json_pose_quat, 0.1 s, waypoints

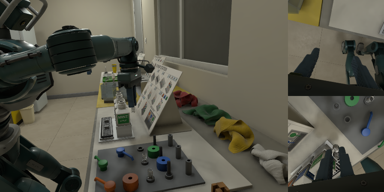R 441 -227 179, 1 -1 -100, -64 -77 0, 14. L 344 286 252, 1 0 -100, -18 -98 0, 65. Base. Camera 241 -903 392, 33 91 -26, 93 -36 -5
{"right": {"position": [0.441, -0.227, 0.179], "rotation": [0.003, 0.940, -0.342, 0.006], "gripper": 0.014}, "left": {"position": [0.344, 0.286, 0.252], "rotation": [0.001, 0.996, -0.088, 0.003], "gripper": 0.065}, "base": [0.000, 0.000, 0.000]}

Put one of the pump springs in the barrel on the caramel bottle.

{"right": {"position": [0.442, -0.146, 0.213], "rotation": [0.000, 0.961, -0.276, 0.008], "gripper": 0.012}, "left": {"rotation": [0.002, 0.997, -0.082, 0.004]}}
